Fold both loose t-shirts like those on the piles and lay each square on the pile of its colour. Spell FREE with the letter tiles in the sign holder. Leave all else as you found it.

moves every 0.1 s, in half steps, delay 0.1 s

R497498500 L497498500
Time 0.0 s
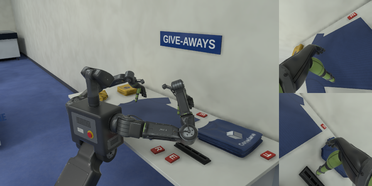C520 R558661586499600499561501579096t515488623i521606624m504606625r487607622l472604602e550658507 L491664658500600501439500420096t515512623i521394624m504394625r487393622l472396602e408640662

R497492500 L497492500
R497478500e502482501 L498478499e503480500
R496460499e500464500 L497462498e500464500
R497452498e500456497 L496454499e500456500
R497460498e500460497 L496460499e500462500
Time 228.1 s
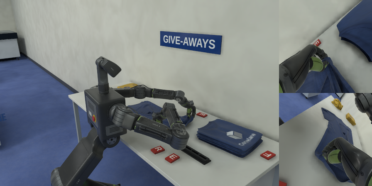C520 R518703598500600500448500585000t516549621i521558625m504553624r488552622l472553609e538663505 L584701641500600500417500444000t517455622i522441625m505443624r487448622l472446609e490651651

R500522493500498500500 L504524495
R497506498
hold
R497498500
hold
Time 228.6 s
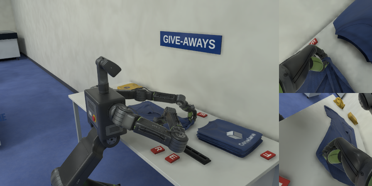C520 R519708596500600500447500584000t516549621i521558625m504553624r488552622l472553609e536665503 L586707640500600500417500444000t517455622i522441625m505443624r487448622l472446609e491653647

hold
R500498497t505532478 L500500500
R499500494t503523486i499481491m500495497r500502500l500503500 L502500497t503474486i498520492m499507497r500498500l500498500
R499500494t501502498i500493497m500501500r500506500l499506500 L504502495t500494497i498508497m499501500r500494500l500494500
R499500494t499485503i499503500m500507502r500509500l500508500 L502500497t498512502i498497499m499495501r500491500l500493500
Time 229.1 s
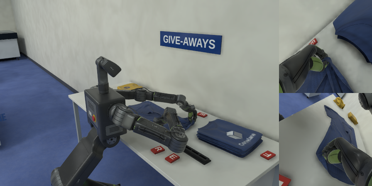C520 R519709595500600500447500584000t517549621i522558625m504554624r488553622l472555609e536665502 L586707640500600500417500444000t517455622i524442626m504443624r487446622l472444609e491653646

R501500496t498481503i498505500m501509501r500510500l500507500 L503500500t498515502i497495499m500494501r500491500l500493500
R501498496t500482503i499505500m500508501r500506500l501506500 L501500498t499515502i499494500m500494501l500493500
R501498496t500488502i499508500m500510501r500506500l500507500 L500500497t499512502i499494501m500495501r500495500l500493500
Rt500494501i500507500m500509501r500505500l500507500 Lt500507501i500494501m500494500r500494500l500493500
R500498497t500497500m500509500r500505500l500506500 L498498499t500503500m500496500
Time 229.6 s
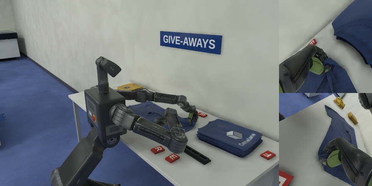C520 R520709594500600500447500585025t515527625i520566625m504567626r488565621l472566609e535664501 L588708639500600500417500444025t515474625i520434625m504435626r487435622l472433609e492653642

R500498497t500497499i500503500m501508499r500505500l500506500 Lt500502500i501496500m500496500r500495500l500495500
Rt500496499i500502500r500504500 L498498499t500502500i500497500m500497500r500496500
R498498499t500497500m500499500r500503500 Lm500497500
Rl500501500
Rm499496500
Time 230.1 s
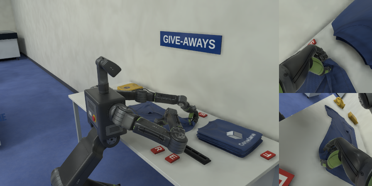C520 R520709593500600500447500585035t515522624i521571625m504574625r488572622l472573609e535664500 L588708639500600500417500444034t515477625i521429626m504429625r487428622l472427609e492653641

hold
Rt500497500i500503500m500502500r500503500l500503500 Lt500503500i500497500m500497500r500497500l500496500
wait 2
Ri500501500
R497496500t500498500i500502500m500502500r500502500l500502500 L497496500t500503500i500498500m500498500r500498500l500498500
R497488500500506500500 L496486499
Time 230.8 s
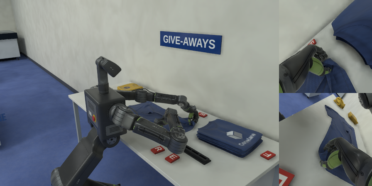C520 R520709593500600500447500585040t515519624i521574625m504575625r488575622l472576609e535664500 L588708639500600500417500444039t515480625i521426626m504425625r487425622l472423609e492653641

R497474500500510500500t500497500i500503500m500503500r500503500l500503500 L494474498t500504500i500497500m500497500r500497500l500497500
R497458500500512500500 L492460501
R497448500500512500500t501497500i500503500m500503500r500503500l500503500 L490450500t501503500i500497500m500497500r500497500l501497500
R496446499500512500500 L489446502
R496446499500512500500i500502500m500501500 L488448499
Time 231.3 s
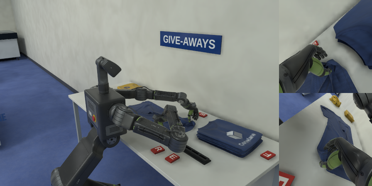C520 R520701593500600500454500589047t515516624i521577625m504578625r487578622l472580609e535661499 L587701638501600500417501444048t515484625i521422626m504422626r487421622l472419610e492650644

R497454500500514500500 L487454501499502502500
R499460502500516500500t500499500l500501500 L483460503499506502500i500499500
R500464500500516500500 L480462507500508500500
R497464500500516500500 L477464511500508500500e489482539
R497464500500516500500 L473466513500508500500e486480542
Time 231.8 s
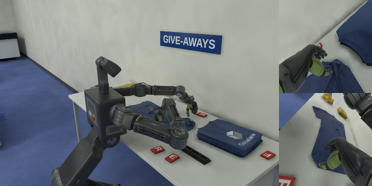C520 R521690593500600500466500594050t515514624i521579625m504579625r487580622l472582609e536656498 L584689639500600500415500447050t515486625i521421626m504420626r487420622l473418610e490645652

R500464500498516499500i500501500m500501500r500501500e503490500 L471464516500508500500t500501500r500499500e485478544
R500466500498516499500e503478502 L466466520500506500500e481480543
R500466500500516500500 L462466522500506500500e476484549
R500466500500516500500 L459466525499508502500e473486550
R500466500500514500500t500499500l500501500 L457464528499508502500i500499500m500499500l500499500
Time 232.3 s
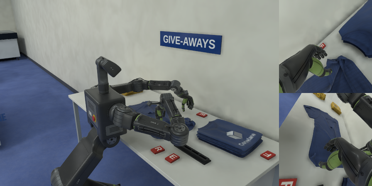C520 R521681593500600500481500598051t515514624i521580625m504580625r487580621l472582609e537651498 L576681643501600501412501452051t515486625i521420626m504420626r487419622l473418610e485640665

R503468500500514500500 L454468533500506500500
R503470500500516500500 L448470534500506500500
R503468500500516500500 L446468537500508500500
R503470500500516500500i500501500r500501500 L443470537499508502500t500501500
R503470500500516500500 L439470542499508502500
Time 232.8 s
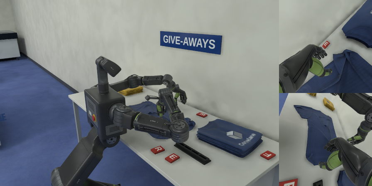C520 R523672593500600500496500600052t515513624i521580625m504580625r487581621l472583609e537647498 L564673651501600500409501458052t515486625i521420626m504419626r487419622l473417610e476637680

R504472498500516500500 L437470545500508500500
R504472498500516500500 L434472549500506500500e439490552
R506474499500516500500t500499500m500501500l500501500 L432474549499506502500i500499500m500499500r500499500e437488548
R506474499500516500500 L427476553499508502500
R506474499500516500500 L424474553500508500500
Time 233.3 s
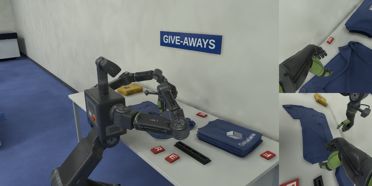C520 R525665592500600500511500599053t515513624i521581625m504581625r487581621l472583609e538644499 L547666663500600500407500464053t515487625i521419626m504419626r487419622l473417610e460635694

R506478499500516500500 L421476556500506500500
R507480498500516500500i500501500r500501500 L420478558500506500500t500501500l500499500
R508480496498516499500 L416480560499508502500
R508480499500516500500 L414480563500508503500e407500529
R508482499500514500500 L411480564502508501500e402496522
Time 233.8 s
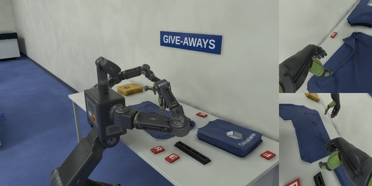C520 R527660592500600500526500597054t515512624i521581625m504581625r487582621l472584609e538640500 L526660679501600500404501471054t515488625i521419626m504419626r487418622l473416609e438637705

R507486498500514500500 L416482560500506500500
R502492497 L447490538
R501496498 L481496513
hold
hold
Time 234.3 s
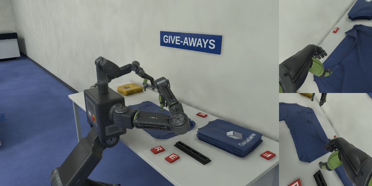C520 R528657592500600500535500594054t515512624i521582625m504581625r487582621l472584609e539639501 L509657691501600500403501475055t515488625i521419626m504419626r487418622l473416609e419637709

hold
hold
R495498496
hold
hold
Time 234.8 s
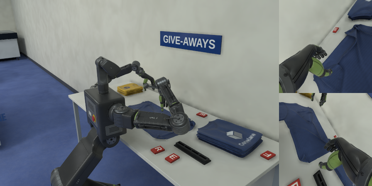C520 R529657592500600500535500594054t515512624i521582625m504581625r487582621l472584609e539639501 L509657691500600500403500475055t515488625i521419626m504419626r487418622l473416609e419637709

R498498499
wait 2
R493506502 L536508484
R491516506500498500500t500502500i500499500r500499500l501499500 L571518471t500499500i500501500m500501500l500501500
R491524506t500501500 L587524462
R491524506500496500500 L583524464r500501500l500501500
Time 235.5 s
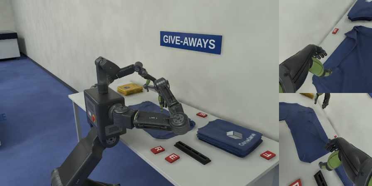C520 R527659592500600500534500594054t515513624i521582625m504581625r487582621l472584609e539639501 L517659688500600500403500475054t515488625i521419626m504419626r487418622l473416610e427637708

R488524506i500499500m500499500r500499500l500499500 L576524467
R488522506500496500500t500501500m501500500r500499500 L573524469m500501500l500501500
R488524506t500505500i500497500m500499500 L570524469t500495499i500503499m500502499
R488526506500498500500t500501500i500499500r500499500l500499500 L570526469t500500499i500500499m500501500r500501500l500501500
R491528506500496500500t500504500i500497500m500498500 L566528471t500495500i500503500m500502500e557502470
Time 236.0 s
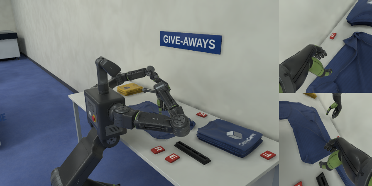C520 R525666594500600500532500595050t515515624i521580625m504581625r487581621l473582609e539642502 L539666679500600500403500475051t515486625i521421625m504420625r487419622l473418610e447639702

R491528506t499500500i500499500m500499500r500499500l500499500e500512500 L563528472t500499500i500500501m501500500r500501500l500501500
R491528506501498498500t500499500m500499500r500499500e499508502 L559526474t500500501m500501500
R490528507501496498500t500499500m500499500r500499500l500499500 L556528474t500501500r500501500
R490530507500496500500r500499500 L552530476i500501500
R490530507i500499500r500499500l500499500 L551530478t500499500r500502500l500501500
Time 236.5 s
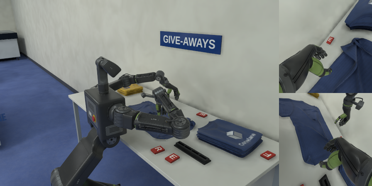C520 R523674596500600500529500596048t515516624i521578625m504579625r487579622l473581609e540646503 L556674672500600500403500475048t515484625i521421626m504422625r487420622l473419610e462640693

R490532507500498500500m500499500r500499500 L548530478
R491532506500496500500t500501500r500499500l500499500 L545530479t500499500i500501500l500501500
R491532506500496500500t500505500i500498500m500499500r500499500 L543530479m500501500
R491532506500496500500t500501500i500499500r500499500l500499500 L539532481r500501500l500501500
R491534506m500499500r500499500 L535532483i500501500m500501500
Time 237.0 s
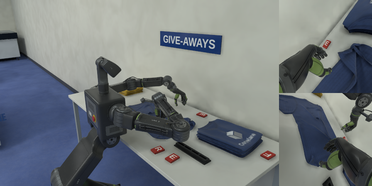C520 R521683598500600500526501597045t515517624i521576625m504578625r488578622l473580609e540650504 L570683667500600500403500475046t515483624i521423626m504422625r487422622l473420610e473644683

R491534506500498500500t500501500i500499500r500498500l500499500 L532532484t500499500r500501500l500502500
R490536507498496499500t500501500m500498500l500499500 L532534484499500502500t500495500i500503500m500501500
R490538507497494500500m500499500l500498500 L532536484t499500500i500501500r500501500
R491542508497496500500m500499500 L529536484499500502500t500495499i500504499m500502499r500501500
R491544508496496499500r500499500 L525536486499500504500t500499500i500501500m500501500r500502500l500501500
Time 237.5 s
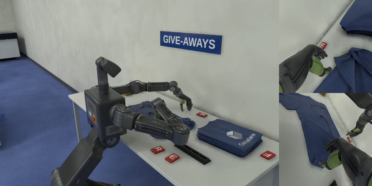C520 R519693599500600498522502598042t515519624i521575625m504576625r488576622l473578609e539656505 L579693662498600499403498475041t515480624i521425626m504424625r487423622l473422609e481648671

R492540507494496501500t500505500i500497500m500499500 L518536489499500504500t500501500m500501500
R495536504496496502500t500501500i500499500m500499500 L513534492t500502500
R496532502 L504530498500500500500m500501500
R496530502t500498500 L498526499
R496526502e497508498 L497524500500500500500
